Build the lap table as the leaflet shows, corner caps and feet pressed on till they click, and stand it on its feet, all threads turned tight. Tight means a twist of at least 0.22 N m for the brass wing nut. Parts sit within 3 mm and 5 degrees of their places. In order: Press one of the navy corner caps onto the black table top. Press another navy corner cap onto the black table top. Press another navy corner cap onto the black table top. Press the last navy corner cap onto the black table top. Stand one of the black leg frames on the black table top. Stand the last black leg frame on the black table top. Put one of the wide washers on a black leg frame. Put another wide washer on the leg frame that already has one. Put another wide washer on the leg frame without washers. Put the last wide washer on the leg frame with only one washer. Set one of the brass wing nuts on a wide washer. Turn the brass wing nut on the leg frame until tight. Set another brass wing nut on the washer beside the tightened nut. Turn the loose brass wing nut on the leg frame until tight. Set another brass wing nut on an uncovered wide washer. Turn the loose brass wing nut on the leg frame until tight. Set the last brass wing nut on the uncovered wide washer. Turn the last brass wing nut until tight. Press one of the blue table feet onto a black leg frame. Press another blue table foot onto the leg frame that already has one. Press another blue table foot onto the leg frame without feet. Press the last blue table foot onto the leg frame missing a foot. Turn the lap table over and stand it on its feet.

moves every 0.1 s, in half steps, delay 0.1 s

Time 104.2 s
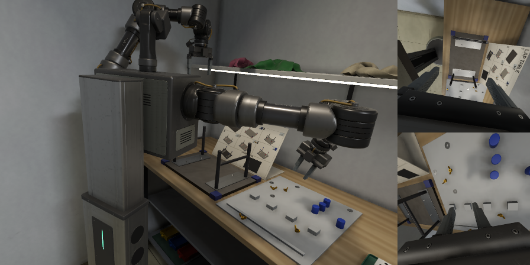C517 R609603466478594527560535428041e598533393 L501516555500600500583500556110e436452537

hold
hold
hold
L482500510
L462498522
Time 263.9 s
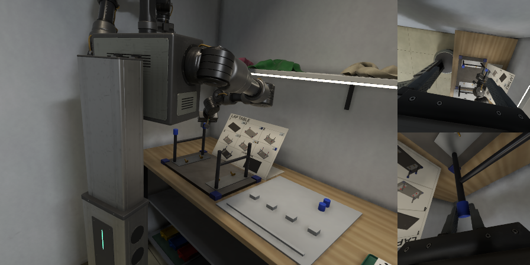C517 R513593595488570570401500483026e571531508 L449486585500600500583500556110e394422549

R501512497
R501512497
R501514497
R501514497
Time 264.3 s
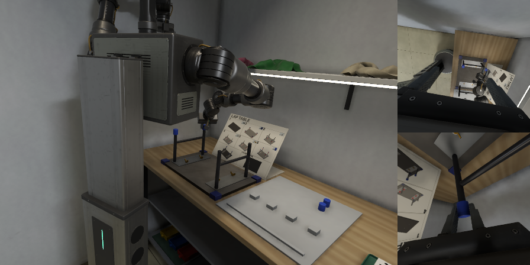C517 R513595595488570570401500484026e571532507 L449486584500600500583500556110e394422549

R501518497
R501524497
R501528497
R501532497
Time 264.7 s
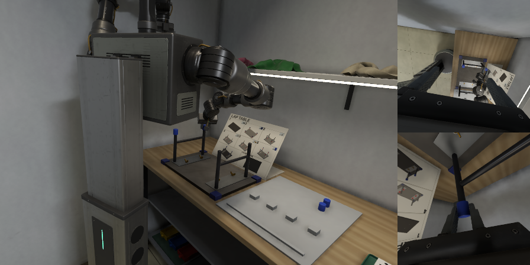C517 R513596595488570571401500484026e571533507 L448486584500600500583500556110e394422549

R501536497
R502502503500500500500
R500502500497500499500
hold
